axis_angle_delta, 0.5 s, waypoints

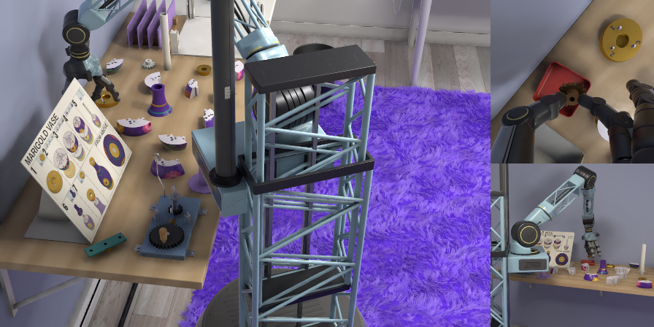R 596 474 101, 13 1 -99, 23 -97 2, 16, tips 0 -21 176, 30 95 176, 0 18 177, -30 94 176. Base. Camera -1507 641 1388, 76 -26 -60, -32 -95 0

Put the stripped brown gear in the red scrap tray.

position: -0.2 1.0 -0.6; rotation: 0.32 -0.15 -0.94 2.2; gripper: 0.2; thumb: 0.0 1.4 -0.5; index: 0.0 0.0 0.0; middle: 0.0 -2.0 -0.8; ring: 0.0 0.0 0.0
base: 0.0 0.0 0.0
